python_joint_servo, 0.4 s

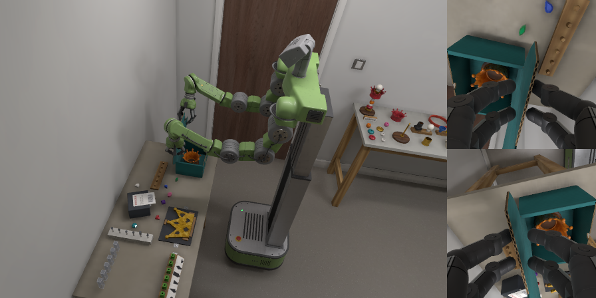R joints 2 13 61 40 145 142 -39, 600 -133 1049, 5 32 -95, -98 18 1, 14, tips 18 -16 146, 18 15 145, -18 15 145, -18 -15 145. L joints 2 15 51 51 140 149 -42, 598 131 1048, 5 -32 -95, 98 20 -2, 14, tips 19 16 146, 18 -14 146, -18 -14 146, -18 14 145. Torso joints 791. Base. Camera 276 1361 2294, 4 -72 -69, -99 -14 9
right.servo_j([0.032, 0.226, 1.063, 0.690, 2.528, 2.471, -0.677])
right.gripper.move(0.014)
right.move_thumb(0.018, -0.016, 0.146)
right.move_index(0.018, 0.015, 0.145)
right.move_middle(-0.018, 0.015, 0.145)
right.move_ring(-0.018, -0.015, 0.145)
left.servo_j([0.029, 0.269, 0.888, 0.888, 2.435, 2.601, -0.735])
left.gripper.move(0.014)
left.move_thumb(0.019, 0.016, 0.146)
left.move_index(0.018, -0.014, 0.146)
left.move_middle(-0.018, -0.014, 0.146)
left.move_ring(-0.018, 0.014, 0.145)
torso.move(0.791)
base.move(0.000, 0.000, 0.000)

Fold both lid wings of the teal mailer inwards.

right.servo_j([0.001, 0.060, 1.076, 0.943, 2.505, 2.445, -0.229])
right.gripper.move(0.000)
right.move_thumb(0.018, -0.008, 0.143)
right.move_index(0.018, 0.003, 0.142)
right.move_middle(-0.018, 0.004, 0.142)
right.move_ring(-0.018, -0.004, 0.142)
left.servo_j([-0.005, 0.134, 0.870, 1.145, 2.401, 2.580, -0.297])
left.gripper.move(0.000)
left.move_thumb(0.018, 0.008, 0.143)
left.move_index(0.018, -0.004, 0.142)
left.move_middle(-0.018, -0.003, 0.142)
left.move_ring(-0.018, 0.003, 0.142)
